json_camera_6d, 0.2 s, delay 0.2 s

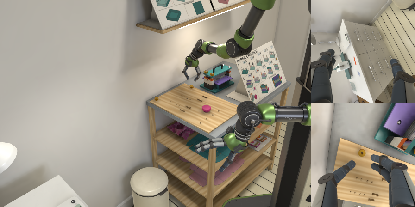R 241 -169 1982, 6 86 51, 93 14 -34, 36, tips 0 -27 145, 12 26 146, -12 26 147. L 213 213 1153, -73 59 35, 69 61 39, 126, tips 0 75 145, 12 -74 147, -12 -74 147. Base. Camera 996, -6 -85 -52
{"right": {"position": [0.241, -0.169, 1.982], "rotation": [0.363, -0.498, 0.788, 0.930, 0.135, -0.342], "gripper": 0.036, "thumb": [0.000, -0.027, 0.145], "index": [0.012, 0.026, 0.146], "middle": [-0.012, 0.026, 0.147]}, "left": {"position": [0.213, 0.213, 1.153], "rotation": [-0.017, -0.523, 0.852, 0.687, 0.613, 0.390], "gripper": 0.126, "thumb": [0.000, 0.075, 0.145], "index": [0.012, -0.074, 0.147], "middle": [-0.012, -0.074, 0.147]}, "base": [0.000, 0.000, 0.000]}

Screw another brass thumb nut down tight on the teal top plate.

{"right": {"position": [0.241, -0.155, 1.995], "rotation": [0.381, -0.500, 0.778, 0.923, 0.156, -0.352], "gripper": 0.036, "thumb": [0.000, -0.027, 0.145], "index": [0.012, 0.026, 0.146], "middle": [-0.012, 0.026, 0.146]}, "left": {"position": [0.213, 0.213, 1.153], "rotation": [-0.017, -0.523, 0.852, 0.686, 0.613, 0.391], "gripper": 0.126, "thumb": [0.000, 0.075, 0.145], "index": [0.012, -0.074, 0.147], "middle": [-0.012, -0.074, 0.147]}, "base": [0.000, 0.000, 0.000]}
